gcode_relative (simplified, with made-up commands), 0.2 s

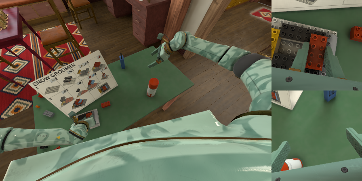R 567 -235 224, 30 57 -76, 89 -46 0, 110. L 326 252 52, 59 8 -80, 12 -99 -1, 30. Base. Camera 112 -15 687, 47 -11 -88, -23 -97 0

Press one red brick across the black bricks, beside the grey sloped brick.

T2 G91 G1 X0.2 Y0.4 Z0.2 A-0.4 B0.1 C0.0 S20.3
